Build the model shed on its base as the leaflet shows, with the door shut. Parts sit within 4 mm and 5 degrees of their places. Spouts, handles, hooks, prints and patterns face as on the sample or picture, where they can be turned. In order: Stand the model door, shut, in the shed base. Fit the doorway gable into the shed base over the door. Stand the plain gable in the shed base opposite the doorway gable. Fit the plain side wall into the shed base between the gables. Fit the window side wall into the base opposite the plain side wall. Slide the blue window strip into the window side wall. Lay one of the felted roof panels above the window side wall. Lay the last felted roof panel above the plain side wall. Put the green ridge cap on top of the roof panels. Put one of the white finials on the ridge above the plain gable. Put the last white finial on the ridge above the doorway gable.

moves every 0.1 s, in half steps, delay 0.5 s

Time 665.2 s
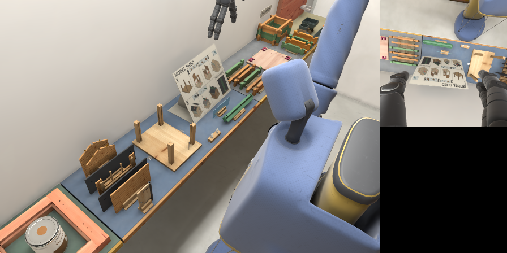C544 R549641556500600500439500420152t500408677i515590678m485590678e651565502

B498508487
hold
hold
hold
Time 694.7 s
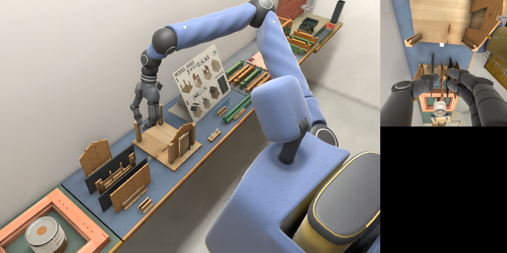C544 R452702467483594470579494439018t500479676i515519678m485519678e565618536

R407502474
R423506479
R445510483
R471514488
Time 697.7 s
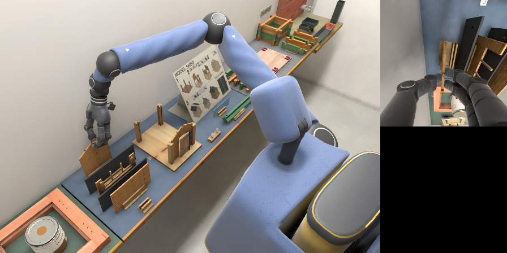C544 R410718456481594471579496438000t500487676i515510678m485510678e529625520

R500466497
R500478497
R500490497
hold
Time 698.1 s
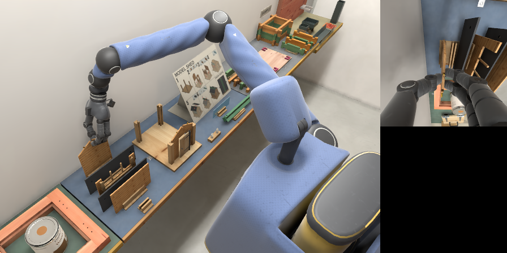C544 R410711456481594471579496438000t500488676i515509678m485509678e531622519

hold
R500486497
R501470498
R506446505
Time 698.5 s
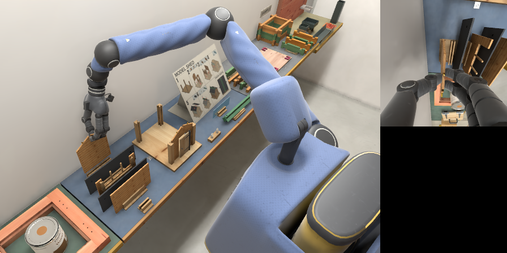C544 R410706456481594471579497438000t500488676i515509678m485509678e531619517

R515428514e523460490
R531420532
R546424548
R558436562
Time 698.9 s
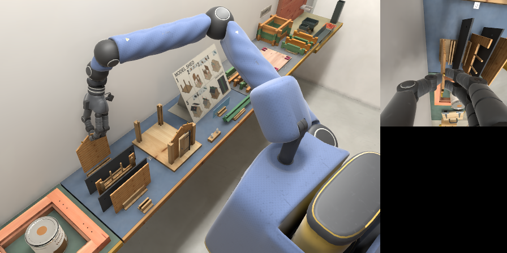C544 R410703456481594471579496438000t500488676i515509678m485509678e532618517

R563448569
R565456570
R568458572500500497500e573478526
R568468572e572482525
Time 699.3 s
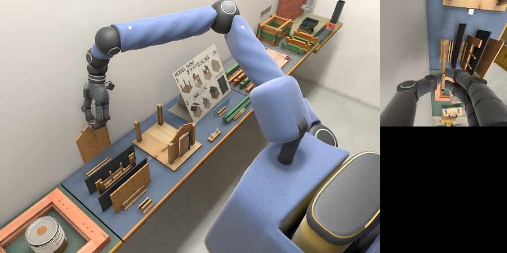C544 R415690461481594471579497438000t500488676i515509678m485509678e541610518

R570474576e572490528
R569488578e571500529
R570494579498500499500e574502529
R571502578
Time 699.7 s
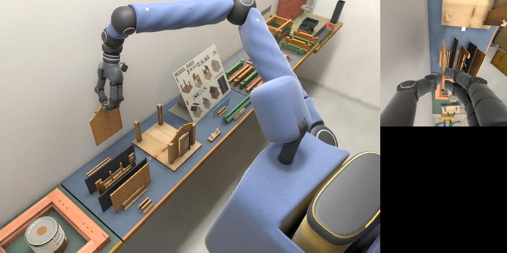C544 R428680476481594471578497438000t500488676i515509678m485509678e556605524

R571506575
R563508566
R553508556
R535512537
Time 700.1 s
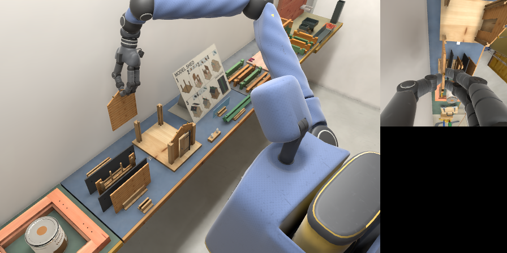C544 R445676495481593470578496438000t500488676i515509678m485509678e573604530

R518518519
R508518506
R503512500
hold
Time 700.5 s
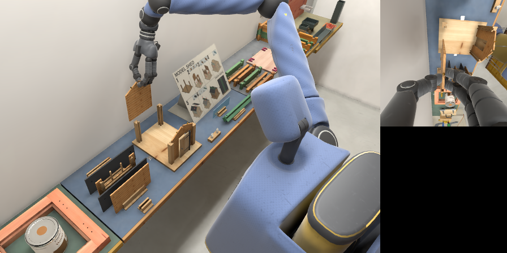C544 R457678508481593469578496438000t500488676i515509678m485509678e586606535

hold
hold
R498502496
R498508496500500497500
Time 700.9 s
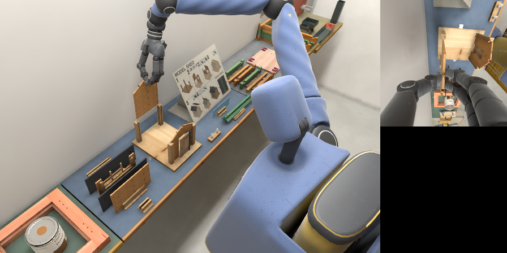C544 R461682512481593470578496438000t500488676i515509678m485509678e589608537

R498510496
R498510496
R501514496e502508507
R502522497e504510508
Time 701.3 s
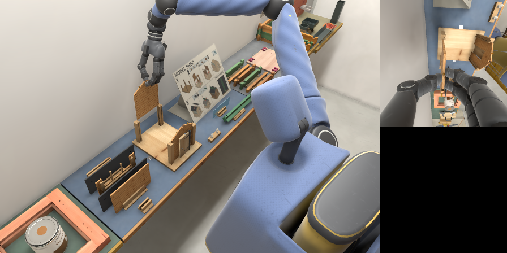C544 R461683512482594470578495438000t500488676i515509678m485509678e589608537

R500538497
R500556497
R500574497
R500584497
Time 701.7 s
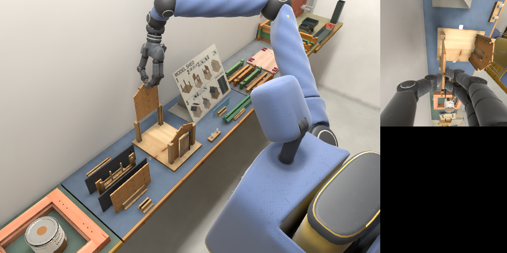C544 R461685512483594469578494438000t500488676i515509678m485509678e587609538

R500584497
R500574497e499542522
R500554497500500503500e501530516
R502538497t500520490i500484493m500485493
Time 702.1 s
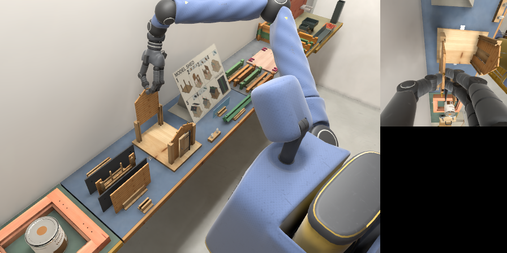C544 R460699512483594469578494438000t500488676i515509678m485509678e587615541

R502522497t500507497i500494498m500495498
R500514497t500499500i500501500m500501500
Rt500498500i500502500m500502500
R500500497t500497500i500503500m500503500
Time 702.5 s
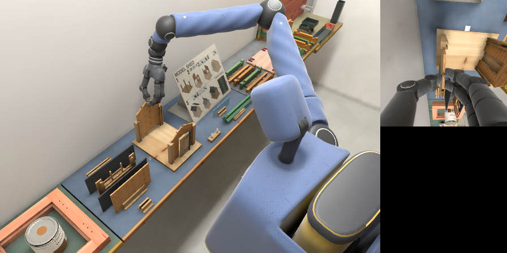C544 R460714512482594469579495438000t500488676i515509678m485509678e586623545

Rt500496500i500504500m500504500
Rt500493500i500508500m500507500
Rt500495500
hold
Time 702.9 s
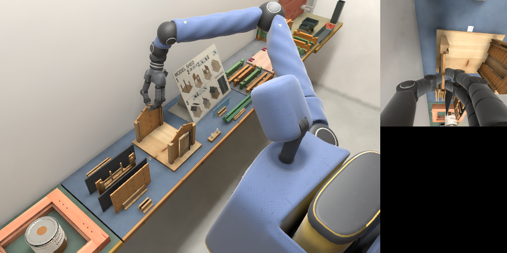C544 R461717512482593470578495438003t500486676i515511678m485511678e587625547

R500494497m500502500
R500482497
R500464497
R498438496501500498500
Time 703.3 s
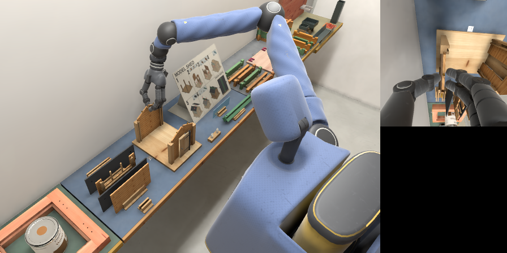C544 R461717512482593469578495438017t500479676i515518678m485518678e587625547

R498430483
R496448446
R494478412502500497500t500501500e478484486
R490500391e467490487
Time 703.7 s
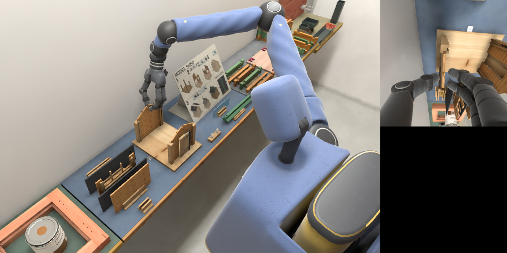C544 R461714512482593469578495438018t500479676i515520678m485519678e587624546

R489510383504500498500
R490514381
R489514383501498498500
R491514384501498498500
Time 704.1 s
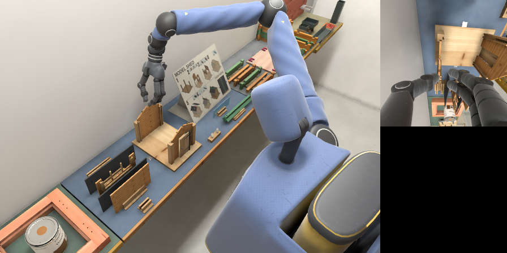C544 R460704503483594470578495438018t500479676i515520678m485519678e585618543

R489516383501500498500e440500479
R490516381501500498500
R490514381501500498500
R489514383501500498500
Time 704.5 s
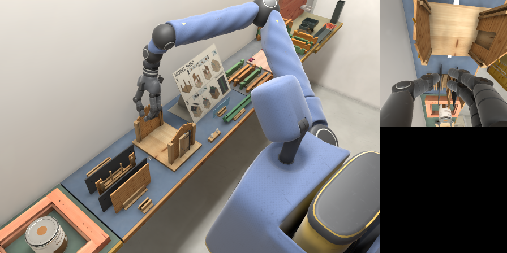C544 R458707479484595473578495438017t500480676i515520678m485519678e575617540

R491514384501500498500e426496461
R491514387504500498500
R493514391
R491516410
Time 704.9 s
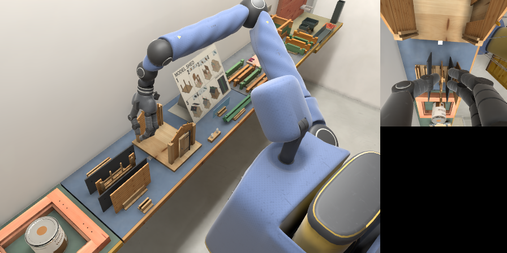C544 R455710456485596474578496438017t500480676i515520678m485519678e562616534

R494518435500500500500
R498520463
R501518483
R501510496
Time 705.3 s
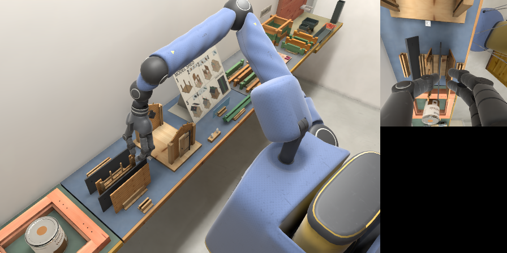C544 R453713432487596477578496438017t500480676i515520678m485519678e546614525

hold
hold
R498512496
R497526498
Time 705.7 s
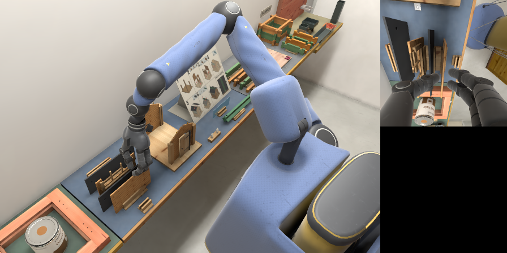C544 R453718423487596477578496438017t500480676i515520678m485519678e538616521

R498538499500500497500e489520504
R501540498t500503500i500495499m500496500
R501532496500500500500t500504500i500494499
R501520496t500504500i500494500m500495500
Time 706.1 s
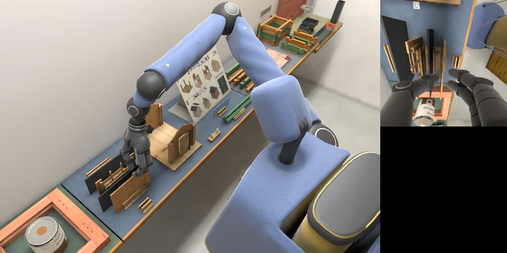C544 R453719423486596477578496438017t500480676i515520678m485519678e538617521

R500508497t500504500i500495500m500495500
Rt500504500i500496500m500495500
Rt500504500i500495500m500495500
Rt500504500i500495500m500495500
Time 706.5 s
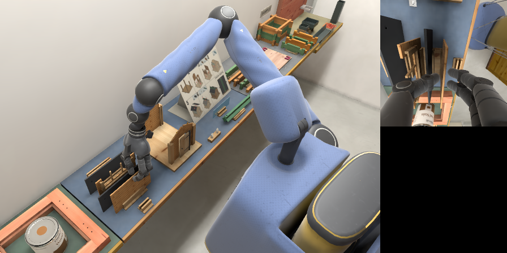C544 R452727423488596477578495438012t500482676i515516678m485517678e535621522

Rt500505498i500496498m500496498
Rt500515493i500489495m500489495
R500498497t500524487i500482491m500482491
R500490497t500526486i500480490m500480490
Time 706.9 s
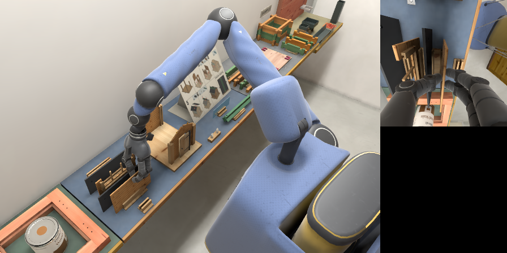C544 R452728423487596477578495438003t500486677i515511678m485511678e535622522

R500482497i500479490m500480490
R500472497
R500464497
R500456497
R500456497
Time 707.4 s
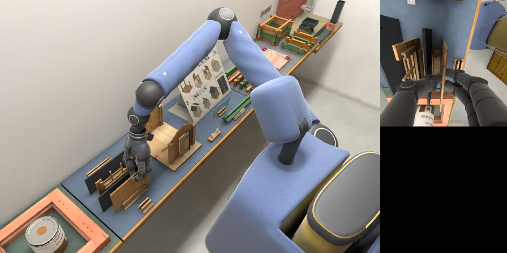C544 R452728423487596477578495438000t500488676i515510678m485510678e535622522

R500466497
R500478497
hold
hold
